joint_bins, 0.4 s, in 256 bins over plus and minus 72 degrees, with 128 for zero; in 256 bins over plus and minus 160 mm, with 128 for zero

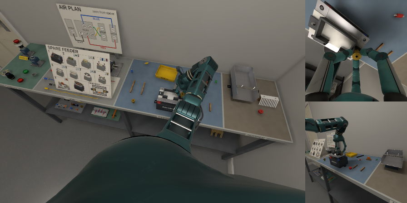R joints 37 46 54 40 -111 80, 526 -255 1009, 0 0 -100, -27 -96 0, 23, tips 0 -19 153, 18 10 153, -17 10 152. Torso joints 809. Base. Camera 98 -11 1688, 51 -8 -86, -16 -99 0

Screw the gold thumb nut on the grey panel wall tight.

129 115 154 130 148 172 9 128 132 125 121 125 124 134 124 124 128 128 128 128
